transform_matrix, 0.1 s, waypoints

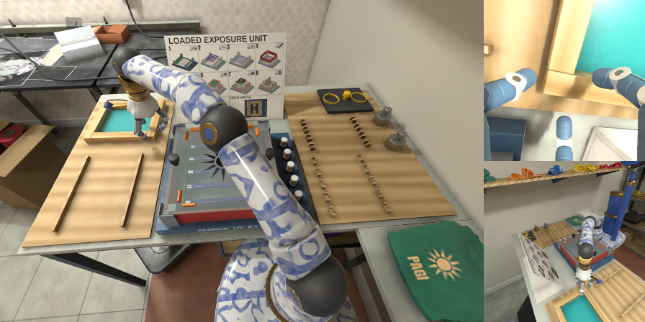R 577 421 59, 12 16 -98, 95 -31 6, 61, tips 0 -39 147, 34 19 146, -33 19 147. Base. Head -5 53. Camera 14 145 580, 60 -5 -80, -9 -100 0
matrix: 0.293 0.949 0.115 0.577 0.938 -0.309 0.156 0.421 0.183 0.063 -0.981 0.059; gripper: 0.061; thumb: 0.000 -0.039 0.147; index: 0.034 0.019 0.146; middle: -0.033 0.019 0.147
base: 0.000 0.000 0.000
head: -0.086 0.926

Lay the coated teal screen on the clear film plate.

matrix: 0.277 0.954 0.118 0.577 0.943 -0.293 0.158 0.421 0.185 0.067 -0.980 0.059
head: -0.088 0.926
